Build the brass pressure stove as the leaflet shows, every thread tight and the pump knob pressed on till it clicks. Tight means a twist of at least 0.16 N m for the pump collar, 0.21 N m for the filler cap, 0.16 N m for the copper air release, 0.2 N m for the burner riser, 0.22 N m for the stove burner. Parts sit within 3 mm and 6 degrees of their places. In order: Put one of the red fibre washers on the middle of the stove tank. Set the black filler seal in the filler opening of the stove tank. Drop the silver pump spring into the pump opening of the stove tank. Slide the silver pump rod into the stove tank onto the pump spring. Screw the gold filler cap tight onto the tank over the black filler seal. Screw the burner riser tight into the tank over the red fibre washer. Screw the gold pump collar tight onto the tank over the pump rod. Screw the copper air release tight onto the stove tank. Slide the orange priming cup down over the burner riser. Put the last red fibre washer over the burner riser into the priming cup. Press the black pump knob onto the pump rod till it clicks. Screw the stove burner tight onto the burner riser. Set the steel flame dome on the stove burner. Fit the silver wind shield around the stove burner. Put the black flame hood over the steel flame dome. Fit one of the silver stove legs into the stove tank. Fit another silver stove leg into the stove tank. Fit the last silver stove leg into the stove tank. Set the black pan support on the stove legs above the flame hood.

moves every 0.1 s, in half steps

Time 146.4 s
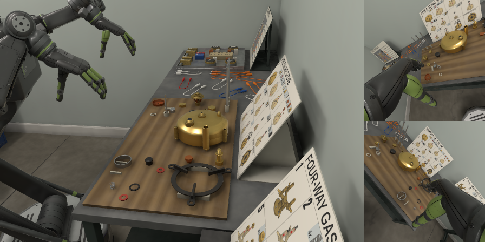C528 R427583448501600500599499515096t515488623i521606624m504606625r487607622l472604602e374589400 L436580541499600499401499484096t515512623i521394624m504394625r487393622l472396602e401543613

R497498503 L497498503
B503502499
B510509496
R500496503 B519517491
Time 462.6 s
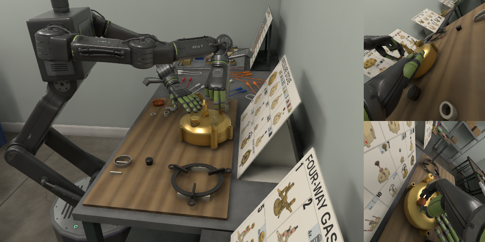C528 R532624506500600498472499404017t513530624i524563625m505562625r490543556l478541551e465572508 L495645529516593467458537583030t555396574i526356596m504346601r482355597l460377585e456597638

R500500497501496501500t503508498i499496499m500497499
R500500497501488501500t499499500i500501500m500501500 Lr500503503
R500500497503466503500t499497500i500503500m500503500
R499500499503440503500t500496500i500505500m500505500
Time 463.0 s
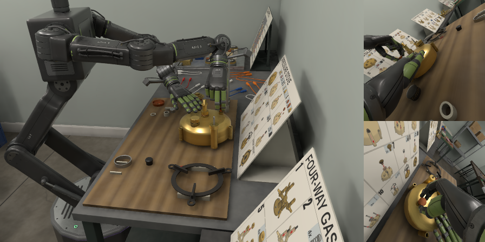C528 R532624506500600499483499401022t512528624i524564625m505564626r490543556l478541551e464573503 L495645529516593467458537583030t555396574i526356596m504346601r482355597l460377585e456597638

R496500499501422501500t501495500i500506500m500507500r500499504l500499502
R496500499501406501500t502496500i500504500m501506500l500498505e466496397
R497502500501396501500t502498500m501503500r500498507l500499504
R497500500501392501500
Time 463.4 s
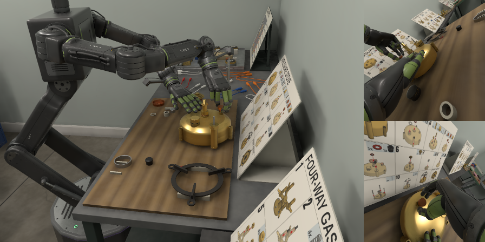C528 R531624506500600499548499412033t514523624i524570625m506571625r490541560l478540555e457573481 L495645529517593467458537583030t555396574i526356596m504346601r482355597l460377585e456598638

R496500502501392501500r499501503l500500502 Lr500502502
R499498501501392501500r500500502e447492424
R499498501501394501500r500500502
R499498501501400499500l501500502 Lr500502503
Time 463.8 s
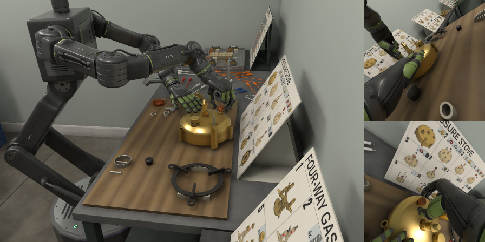C528 R530624506500600499596500473033t515523624i524570625m506571625r490541564l478540557e446572465 L495645529517593467458537583030t555396574i526356596m504346601r482355597l460377585e456598638

R500500500501408499500r500499501e468494466 Lr500503503
R501498499503416500500r500499501 Lr500502503
R503496500503422500500l500499501
R501500501503422500500
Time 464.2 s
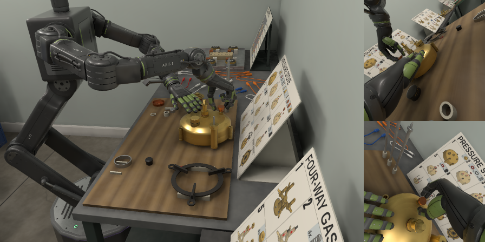C528 R530624505500600499596500529033t515523624i524570625m506571625r490540566l479540559e442571460 L495645529517593467458537583030t555396574i526356596m504346601r482355597l460377585e456597638

R501496501501422499500
R501498501500420500500 Lr500503503
R500498503500426500500
R497500503501454499500
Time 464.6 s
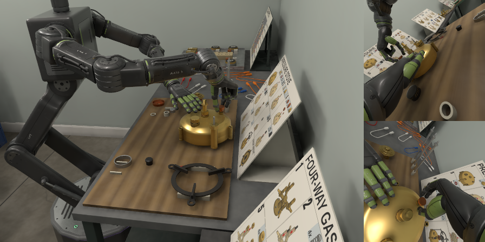C528 R530624505500600500564500577033t515523624i524570625m506571625r490540566l478539560e447575466 L495645529517593467458537583030t555396574i526356596m504346601r482355598l460377585e456597638

R499498501 Lr500502502
hold
hold
Rt500507500i500494500m500492500
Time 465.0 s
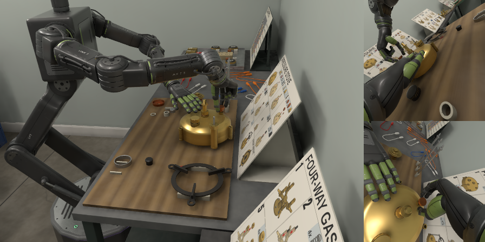C528 R530624505501600501553499585033t515523624i524570625m506571625r490540566l478539560e448575467 L495645529517593467458537583030t555396574i526356596m504346601r482355597l460377585e456597638

R500500500t500511500i500489500m500488500
Rt500511500i500489500m500489499
Rt501502500i500501500m500499499
R500500500499500501500t501511496i499499498m500496497r500501498l501501498
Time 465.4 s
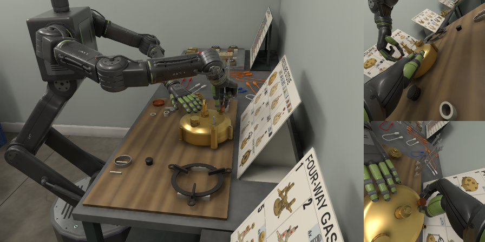C528 R530624505501600501553499585020t515528625i524563626m506563626r490540566l478539560e448575467 L495645529517593467458537583030t555396574i526356596m504346601r482355597l460377585e456597638

Rt502519493i498494497m500492495r500500497
R500498500500508500500t502520492i498491497m500490495r500500497l501500497
R500498500500536500500t502521493i499489497m499488496r500500497l500500498e480490474
R500498500500564500500r500500497l500500498
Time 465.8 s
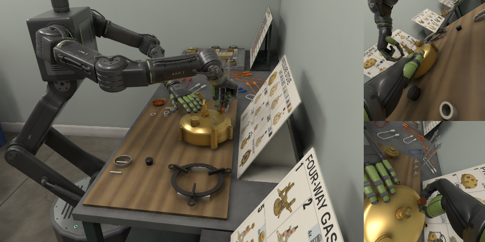C528 R530624505500600500563500578018t515530624i523563625m506563625r490540562l479539556e446574465 L495645529517593467458537583030t555396574i526356596m504346601r482355597l460377585e456597638

R500498500500576500500i499490497m499489496r500500497l501500498
R499498501500576500500r500500497l501501498
R499498501501576499500
R499498501500580500500r500501497l500500498
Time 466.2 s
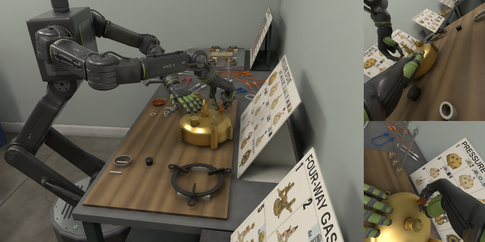C528 R530624505501600500594500533018t515530624i524563625m506563625r490540559l479540554e442571460 L495645529517593467458537583030t555396574i526356596m504346601r482355597l460377585e456597638

R500498500500584500500
R501498501500588500500l500500498
R501498501500598500500
R500498500500608500500r499501499l500501499
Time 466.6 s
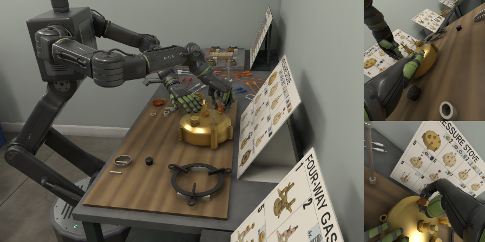C528 R530624506500600500598500478018t515530624i524563625m506563625r491541557l479540552e447571465 L495645529517593467458537583030t555396574i526356596m504346601r482355597l460377585e456597638

R500498500500610500500e554500572
R501498499499612501500
R501498499499612501500r500502499l500501499
R500498500499610501500
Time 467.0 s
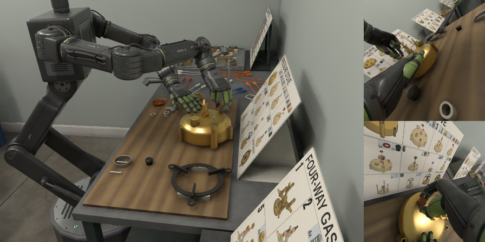C528 R531624506501600500542500409018t514530624i524562625m505562625r490542556l478541551e458572483 L495645529516593467458537583030t555396574i526356596m504346601r482355597l460377585e456598638

R499498499499594501500
R499498499500578503500
R499498499501570501500
R499498499500552500500t505522492
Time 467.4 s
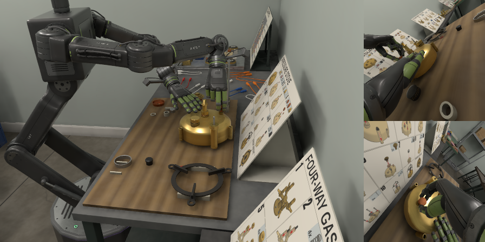C528 R532624506500600500481500402017t513530624i524562625m505562625r490543556l478542550e464572503 L495645529516593467458537583030t555396574i526356596m504346601r482355597l460377585e456597638

R499498499500524500500
hold
hold
R499498499500494500500t503515495i498493498m500493497
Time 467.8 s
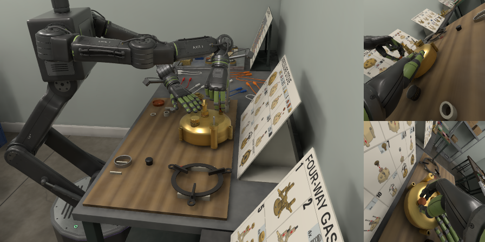C528 R532624506500600500471500404017t514530624i524562625m505562625r490543556l478542550e465572508 L495645529516593467458537583030t555396574i526356596m504346601r482355597l460377585e456597638

R499498499500484500500t501505499i499498499m500498499
R500498497501458501500t500499500i500501500m500501500e489500440
R500498497501434501500t499497500i501503500m500503500
R499498499501416501500t500495500i501505500m500506500
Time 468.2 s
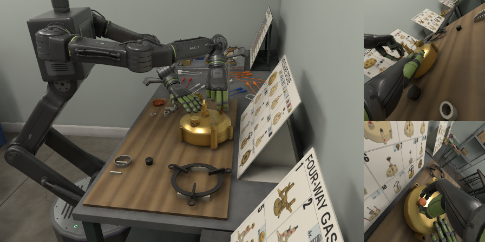C528 R532624506500600499499499400022t514527624i524564625m505564625r490543556l478542550e463572496 L495645529516593467458537583030t555396574i526356596m504346601r482355597l460377585e456597638

R497502500501404501500t500495500i500505500m501507500r500499502l500499501e464492399
R497502500500396500500t501496500m501504500r500498506l501498505
R497500500500392500500t501499500i499502500r500498504l501497505
R497500500501390501500r500498506l501499506
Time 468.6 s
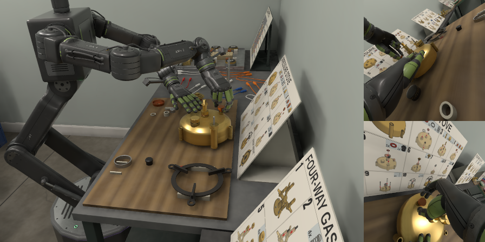C528 R531624506500600499560499420032t514523624i524569625m506570625r490542559l478540554e454571475 L495645529516593467458537583030t555396574i526356596m504346601r482355597l460377585e456598638

R497500500501390501500r500499505e443496423
R499500501501396501500l500500503
R500500500503404500500r500500502l500500502e463492457
R500500500503410500500
